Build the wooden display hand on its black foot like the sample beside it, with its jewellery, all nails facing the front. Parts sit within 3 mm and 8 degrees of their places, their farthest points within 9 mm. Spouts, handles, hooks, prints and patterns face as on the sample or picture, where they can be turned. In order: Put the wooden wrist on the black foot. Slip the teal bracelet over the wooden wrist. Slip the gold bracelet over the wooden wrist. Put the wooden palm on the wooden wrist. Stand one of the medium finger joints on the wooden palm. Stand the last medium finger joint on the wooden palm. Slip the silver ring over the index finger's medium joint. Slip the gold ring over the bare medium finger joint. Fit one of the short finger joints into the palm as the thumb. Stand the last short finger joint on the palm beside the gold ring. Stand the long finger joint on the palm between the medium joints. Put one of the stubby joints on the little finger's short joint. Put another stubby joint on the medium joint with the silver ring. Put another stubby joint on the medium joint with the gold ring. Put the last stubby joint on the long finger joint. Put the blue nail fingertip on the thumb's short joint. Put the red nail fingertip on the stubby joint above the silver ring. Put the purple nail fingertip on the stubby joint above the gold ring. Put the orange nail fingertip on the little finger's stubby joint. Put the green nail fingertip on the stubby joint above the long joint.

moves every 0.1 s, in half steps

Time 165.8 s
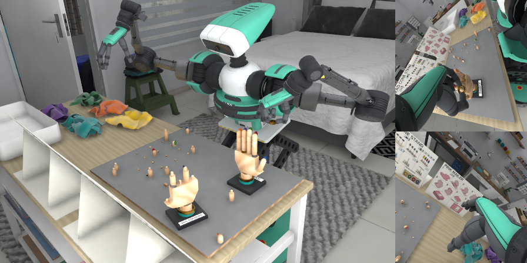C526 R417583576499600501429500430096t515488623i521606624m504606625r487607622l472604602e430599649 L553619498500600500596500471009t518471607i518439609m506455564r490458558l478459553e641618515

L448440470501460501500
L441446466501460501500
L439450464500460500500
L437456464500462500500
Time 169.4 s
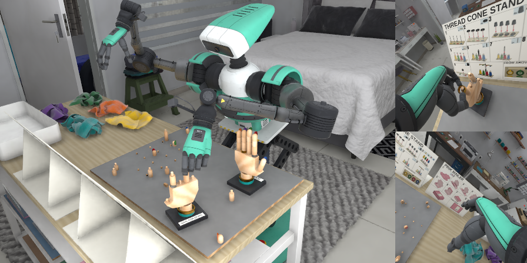C526 R417583576499600501429500430096t515488623i521606624m504606625r487607622l472604602e430599649 L485637458480598503517500599009t518471607i518439609m506455564r490458558l478459553e583610477

hold
L496504501
L496504501
L497506500
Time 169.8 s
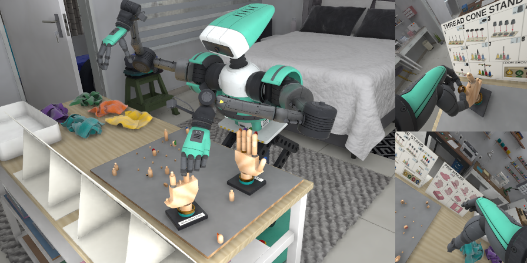C526 R417583575499600501429500430096t515488623i521606624m504606625r487607622l472604602e430599649 L485637459481598503517500599009t518471607i518439609m506455564r490458558l478459553e582610477

L500506500
L501506501
hold
hold
hold
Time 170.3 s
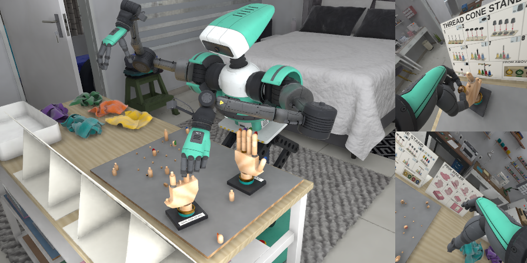C526 R417583575499600501429500430096t515488623i521606624m504606625r487607622l472604602e430599648 L485638459481598503517500599009t518471607i518439609m506455564r490458558l478459553e582610477

L501504499
L501508499501500501500
L501512499
L503512500501500504500
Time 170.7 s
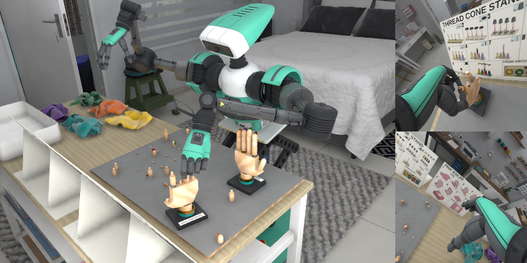C526 R417583575499600501429500430096t515488623i521606624m504606625r487607622l472604602e430599649 L485639458480598504517499599009t518471607i518439609m506455564r490458558l478459553e583611477

L503514500501500507500
L503514500501500507500
L501514501501500507500
L500512500501500507500
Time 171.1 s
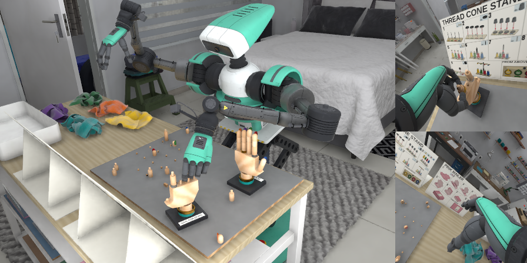C526 R417583575499600501429500430096t515488623i521606624m504606625r487607622l472604602e430599649 L485642458475597505517499599009t518471607i518439609m506455564r490458558l478459553e585612477

L500512500500500506500
L501514501501500504500
L501514501500500503500
L500514500
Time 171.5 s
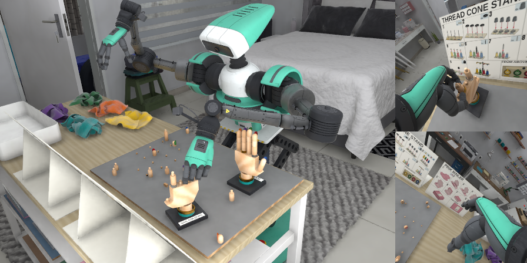C526 R417583575499600501429500430096t515488623i521606624m504606625r487607622l472604602e430599649 L485644459472596505517500599009t518471607i518439609m506455564r490458558l478459553e587613477

L500510500t499499499i501507496r500499499
hold
hold
Li501505498
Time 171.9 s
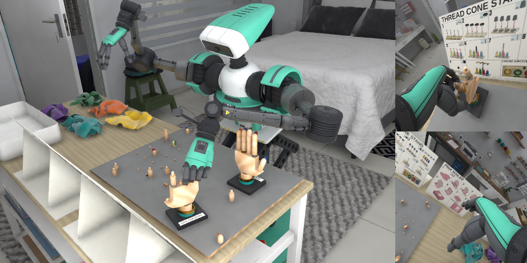C526 R417583575499600501429500430096t515488623i521606624m504606625r487607622l472604602e430599649 L485645458472596505517500599010t518471607i518439608m506455564r490457557l478459552e587614477

Lt500499500i500502500
Lt500501500i500499500
Li500499500
Lt500502500i500498500
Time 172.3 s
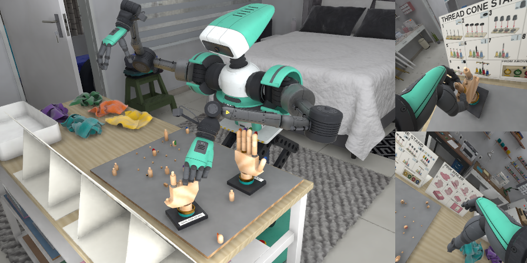C526 R417583575499600501429500430096t515488623i521606624m504606625r487607622l472604602e430599649 L485645458472596505517500599012t518473607i518437609m506455564r490457557l478459552e587614477

Lt500503500i500498499
Lt499506500i499493499m500500502r500501501l500500501
Lt499504499i499493499m500501505r500502504l500500503
Lt499501500m500501507r500501504l500501503
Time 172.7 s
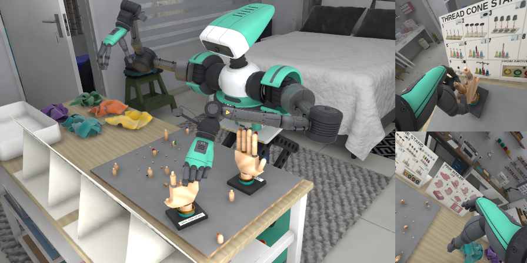C526 R417583575499600501429500430096t515488623i521606624m504606625r487607622l472604602e430599648 L485645458472596505517500599020t517478607i517430608m506456568r490459560l478459554e587614477

Lt500499500r500500504l500500503
Lt500499500m500500504r500499503l500500502
Lm500500503r500500502
Lr500500502l500500502
hold
Lr500501502
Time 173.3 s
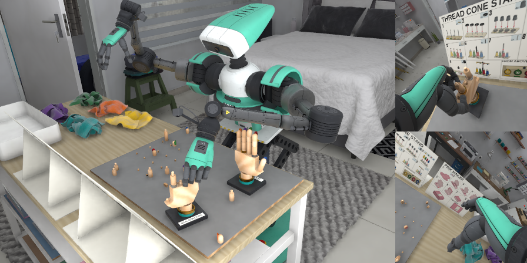C526 R417583575499600501429500430096t515488623i521606624m504606625r487607622l472604602e430599649 L485645458472596505517500599019t517477607i517429608m506456574r490459565l478459558e587614477

Ll501501502
hold
L500498500
L501478501
L501456501
L501442501500500497500e489472500
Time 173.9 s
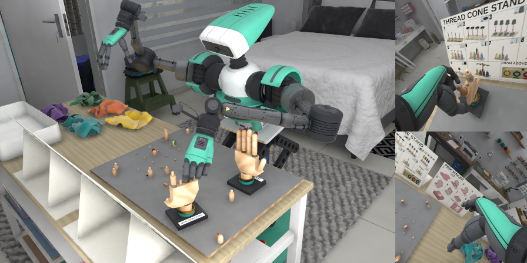C526 R417583575499600501429500430096t515488623i521606624m504606625r487607622l472604602e430599649 L485640459472596505517500599019t517477607i517429608m506456574r490460566l479460560e587613477

L500442500499500493500
L500454497496500482500
L500474494495500472500
L499490493493500467500
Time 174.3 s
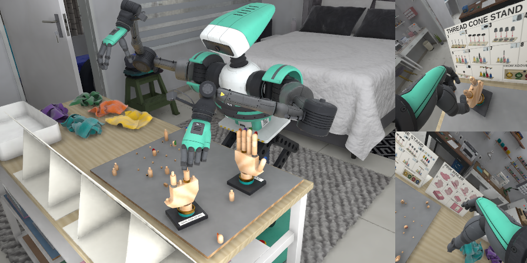C526 R417583576499600501429500430096t515488623i521606624m504606625r487607622l472604602e430599649 L485630458484599503517500599019t517477607i517429608m506456574r490460566l479460560e580607477

L499504496493500470500
L496506504496500479500
L493504510
L494502508499498496500
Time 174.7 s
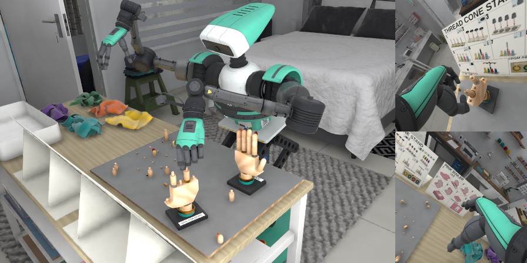C526 R417583575499600501429500430096t515488623i521606624m504606625r487607622l472604602e430599649 L485631458499600500517500599019t517477607i517429608m506456574r490460566l479460560e573605477

hold
L500502500500500500500
hold
hold
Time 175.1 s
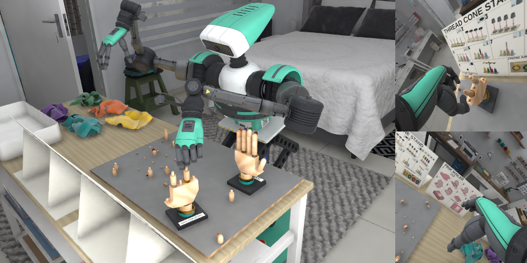C526 R417583575499600501429500430096t515488623i521606624m504606625r487607622l472604602e430599649 L485631459500600500516500599019t517477607i517429608m506456574r490460566l479460560e572605477

L501502501t500502504i499497506
Lt501511513i498486515
Lt502524517i498473516
Lt498530511i499471508
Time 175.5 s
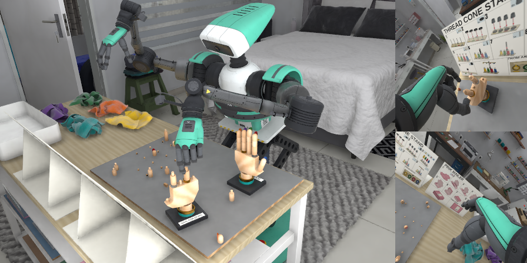C526 R417583575499600501429500430096t515488623i521606624m504606625r487607622l472604602e430599649 L485631459500600500516500599040t518489620i515412623m506456574r490460566l479460560e572605477

Lt498523503
Lt497512499i501493499
hold
hold
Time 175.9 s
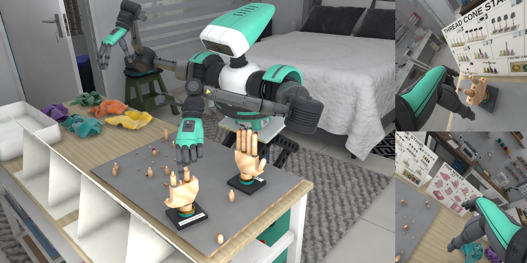C526 R417583575499600501429500430096t515488623i521606624m504606625r487607622l472604602e430599649 L485631459500600500516500599072t515512623i515395624m506456574r490460566l479460560e572605477

L499478507500502500500t500493502i500502501
L498456521t500489501i500507501
L493458555497504500500t500489501i500512501e484474504
L489476589497506500500t500489499i500513500e476470507
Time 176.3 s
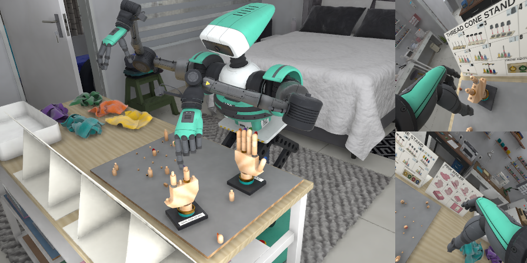C526 R417583575499600501429500430096t515488623i521606624m504606625r487607622l472604602e430599649 L484624464499600500518501598057t515502625i515404626m506456574r490460566l479460560e570602477

L485490607499506501500t500490500i500512500e476460510
L484494609499504501500t500488500i500512500e473442515
L477502607500504500500t500487500i500512500e464434524
L467498603500506500500t500489500i500512500e454424534
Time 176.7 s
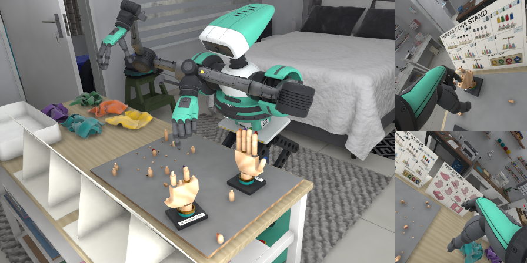C526 R417583575499600501429500430096t515488623i521606624m504606625r487607622l472604602e430599649 L480623486499600498522503598035t515488624i515420625m506456574r490460566l479460560e565592480

L453500597500506500500t500490500i500511500e443426542
L437500587500504500500t500492500i500505500e428448543
L423498576499504501500t500501500e418468545
L416502566499506501500t500497499i500507499m500500498r500500499l500500498e413486546
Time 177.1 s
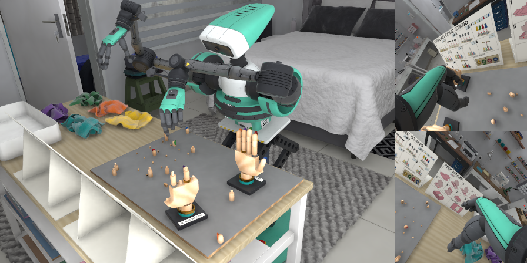C526 R417583576499600501429500430096t515488623i521606624m504606625r487607622l472604602e430599649 L470622503499600497524503597020t515478624i515429625m506456574r490460566l479460560e550581489

L413514557499506501500t500497500i499502500m499500500r499500500l500501500e412496550
L413530552499506501500t500496499i500503499l500500499
L426556542499506501500t500499500i500498500m500500501r500500501l500500501
L442580529499506501500
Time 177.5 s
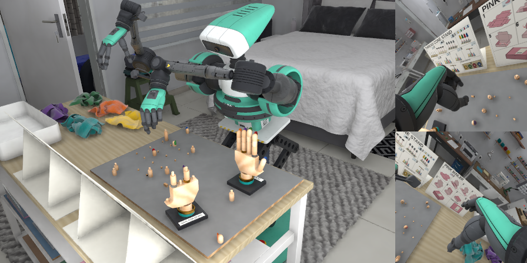C526 R417583576499600501429500430096t515488623i521606624m504606625r487607622l472604602e430599649 L451628515499600495529505596016t515475624i515432625m506457574r490460566l479461559e533583499

L465598512499506501500e465538510
L483606503499506501500
L497602497499506501500
L500592497499504501500
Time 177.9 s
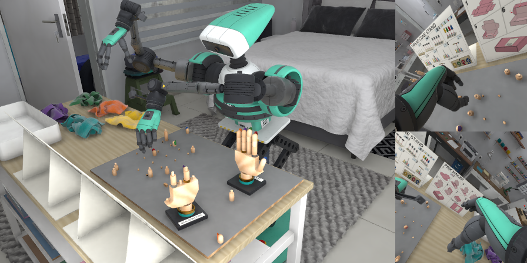C526 R417583575499600501429500430096t515488623i521606624m504606625r487607622l472604602e430599649 L445646517498600495532506595017t515476624i515431625m506456574r490460566l479461560e527592499

L501570496499502501500
L500550497
L500528497
L500514500
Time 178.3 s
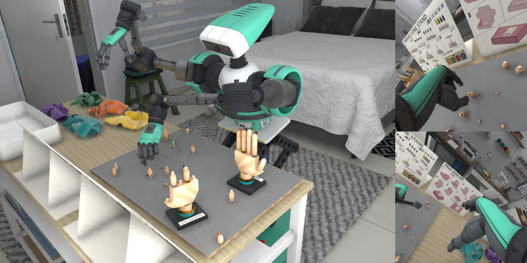C526 R417583575499600501429500430096t515488623i521606624m504606625r487607622l472604602e430599649 L445659516498600494534507594018t515476624i515431625m506456574r490460566l479461560e526597498

hold
hold
hold
L501514499t500496500i500504500
L501526499
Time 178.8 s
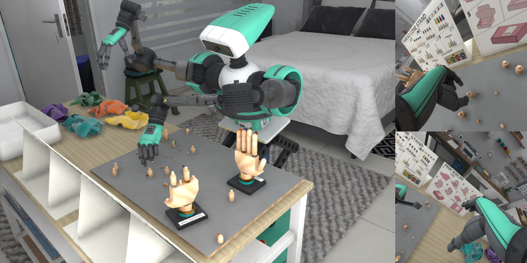C526 R417583576499600501429500430096t515488623i521606624m504606625r487607622l472604602e430599649 L445660516497600494534507594016t515475624i515432625m506456574r490460566l479461560e526598498

L501534501t500496500
L501530501t500497500i500504500
L500524500t500497500
L500516500t500497500i500504500
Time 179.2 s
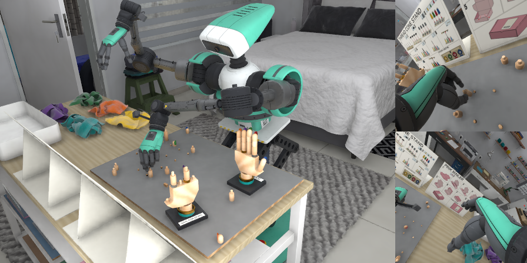C526 R417583575499600501429500430096t515488623i521606624m504606625r487607622l472604602e430599649 L445666516498600494534507594009t515471624i516437625m506456574r490460566l479461560e525601498

L500508500500502500500t500497500i500504500
Lt500497500i500504500
Lt499497500i500504500
Lt500497500i501504500
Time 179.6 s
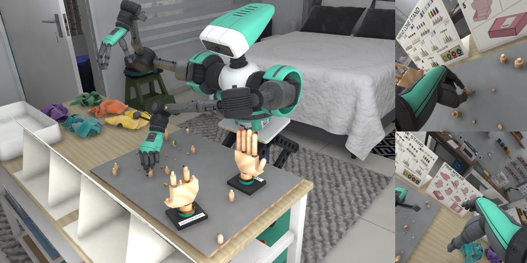C526 R417583575499600501429500430096t515488623i521606624m504606625r487607622l472604602e430599649 L445667516498600494534507594003t515467624i516441625m506456574r490460566l479461560e525602498

Lt500497500i501504500
Lt500496500i500505500
Lt500496500i500505500
Lt500498500i500500499
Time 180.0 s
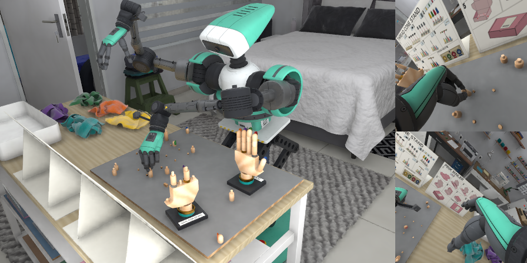C526 R417583576499600501429500430096t515488623i521606624m504606625r487607622l472604602e430599649 L445667516498600494534507594000t515465625i516444626m506456574r490460566l479461560e525601498

Lt501496499i501505498r500500499l500500499
Lt501492497i502509496m500500497r500500497l500500497
Lt501491497i502511497l501500497
Lt501491497m500500497r500500497
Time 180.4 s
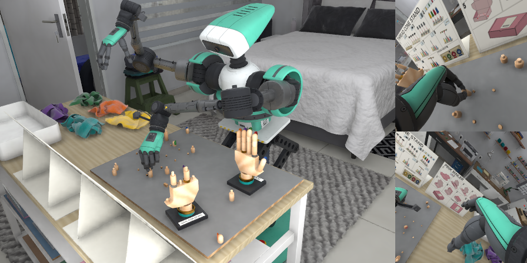C526 R417583575499600501429500430096t515488623i521606624m504606625r487607622l472604602e430599649 L445667516498600494534507594000t515464624i517445625m506456572r490460564l479461557e525601498

L501492496501498499500m500500497r500500497l501499498
L504472487m500500497r500500497l501500498
L509458463503494494500m500500497r500500497l500500498
L516458434506490492500m500500497r500500497l500500498e530478479
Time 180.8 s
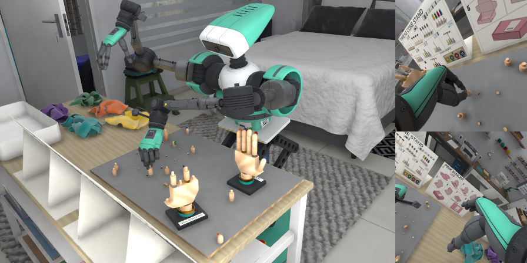C526 R417583576499600501429500430096t515488623i521606624m504606625r487607622l472604602e430599649 L446662513500600495533505594000t515464624i517446626m506456568r490460560l479460555e527600497

L522464411507488490500e538478473
L523466404506488489500m500500497r500499497l500499498e538478476
L523466404506486489500
L523464404506486489500
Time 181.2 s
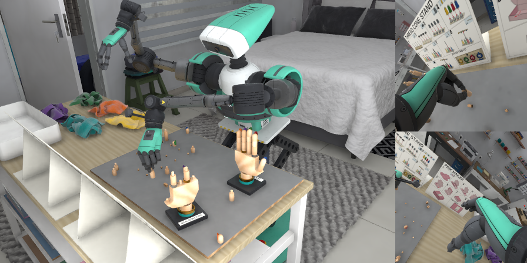C526 R417583575499600501429500430096t515488623i521606624m504606625r487607622l472604602e430600648 L451654494508600500524498597000t515464624i517446626m506456565r490459557l479459552e534596492

L523464404504486487500m500499498r499499499l500499499
L523466404504486487500
L523466404504486487500
L523466404504486487500r500498499e501488504
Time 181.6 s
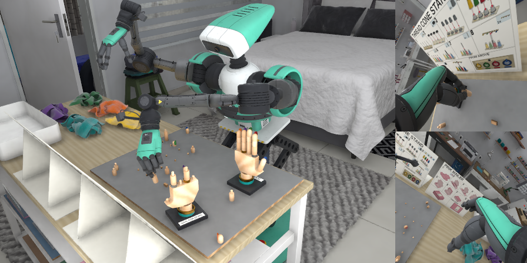C526 R417583575499600501429500430096t515488623i521606624m504606625r487607622l472604602e430600648 L456646474516599506513492599000t515464624i517446626m506455563r490458556l478458552e538596490

L522466405503488489500e494486508
L523464407503488489500
L525476411502488487500
L526490421502488487500
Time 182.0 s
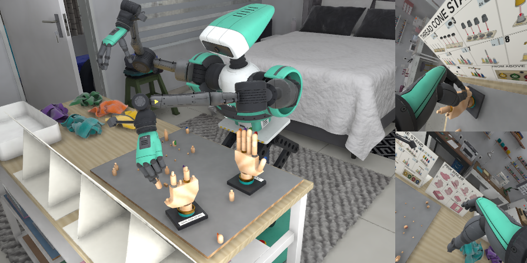C526 R417583576499600501429500430096t515488623i521606624m504606625r487607622l472604602e429600648 L461639455524596511504488599000t515464624i517446626m506455563r490457556l478458551e535595492

L524512445501490490500
L519524473
L513528493499498499500
L507518501
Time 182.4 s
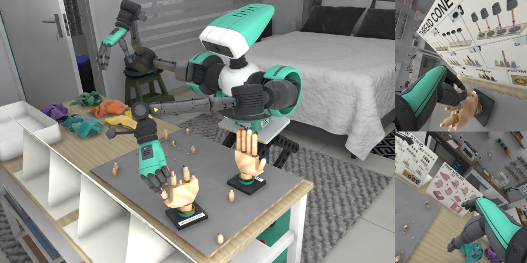C526 R417583575499600501429500430096t515488623i521606624m504606625r487607622l472604602e429600648 L466642448528595513498487599000t515464624i517446626m506455563r490457556l478458551e534598492

L503510503
hold
hold
hold
hold
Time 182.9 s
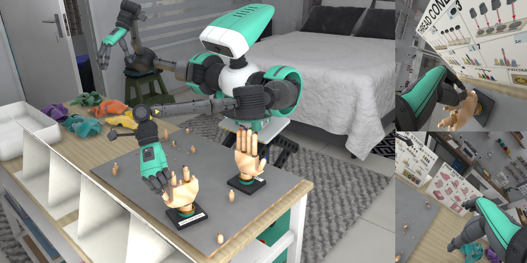C526 R417583575499600501429500430096t515488623i521606624m504606625r487607622l472604602e429600648 L466643448528595513498487599000t515464624i517446626m506455563r490457556l478458551e534598491

L500504503501500499500t502491497l500500499
L500506506
L501508504
L503510503
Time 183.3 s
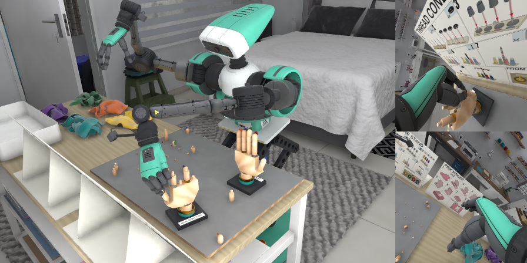C526 R417583576499600501429500430096t515488623i521606624m504606625r487607622l472604602e429600648 L466644448528595513498487599000t515464624i517446626m506455563r490457556l478458551e534598491

L504510501
L503512503
L503512503
L503514503
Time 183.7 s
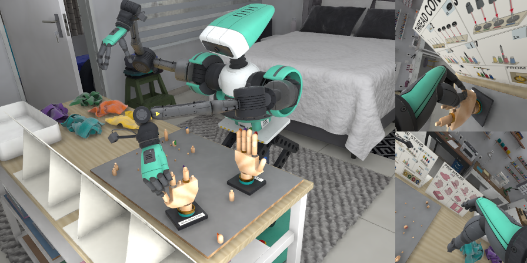C526 R417583576499600501429500430096t515488623i521606624m504606625r487607622l472604602e430600648 L466645449528595513498487599000t515464624i517446626m506455563r490457556l478458551e535599491

L500500500
hold
hold
hold
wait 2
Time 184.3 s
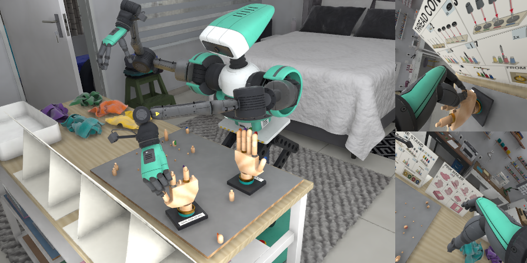C526 R417583575499600501429500430096t515488623i521606624m504606625r487607622l472604602e430600648 L466645449528595513498487599000t516464624i517446626m506455563r490457556l478458551e535599491

L499504501497502494500t502489497i501511496
L497508503499502490500t502484494i502515493l501500501
L499514504t503483494i503516493
L504518504500500497500t503482494i503516493
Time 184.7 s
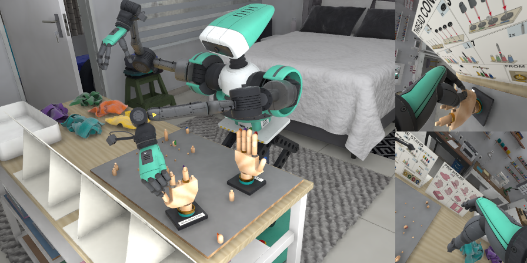C526 R416583576499600501429500430096t515488623i521606624m504606625r487607622l472604602e430600648 L466646449533594512499487599000t516463624i518446625m506455563r490457556l478458551e532599493

L507520504
L508524503
L510526504
L510526504
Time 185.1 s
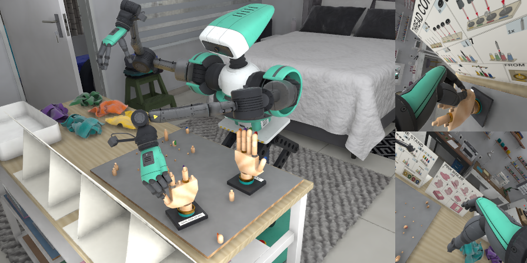C526 R416583576499600501429500430096t515488623i521606624m504606625r487607622l472604602e430600648 L466648449532594511499488599000t516462624i516445626m506455563r490457556l478458551e533600491

L510526504t501484494i503518493
L508524503
L504512501
L501502499
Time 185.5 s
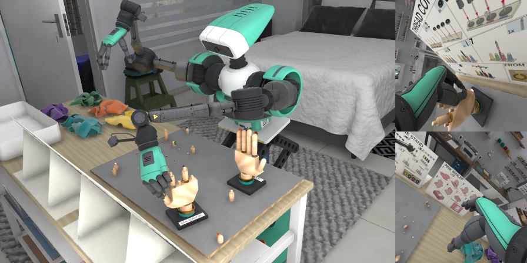C526 R416583576499600501429500430096t515488623i521606624m504606625r487607622l472604602e429600648 L466648449533594512499488599000t516462624i516445626m506455563r490457556l478458551e533600492

L501500499
hold
hold
hold
Lt501488496i502514495
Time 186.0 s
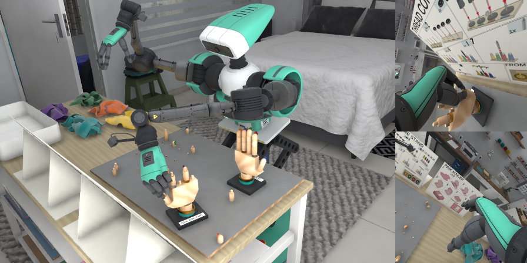C526 R417583575499600501429500430096t515488623i521606624m504606625r487607622l472604602e430600648 L466647449533594512498488599000t515463624i516445626m506455563r490457556l478458551e533600492

Lt501496499i501505499
Lt500501500i500499500
Lt500501500i500499500
Lt500502500i500498500
Lt500502500i500498500
Lt500506500i499493499m500500502r500501501l500501501
Lt500511500i499486498r500500503l500502504
Li499488499m500501507r500501504l500501503
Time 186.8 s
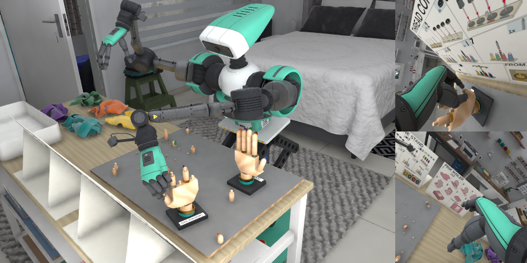C526 R417583575499600501429500430096t515488623i521606624m504606625r487607622l472604602e429600648 L466648449533594512498487599010t515470624i516437625m506455564r490457557l478460553e533600492

Lt500505500i499494500m500501504r500504505l501501506
Lm500501507r500502506
Lm500500505l501501504
Lm500500505r500499503l500500502
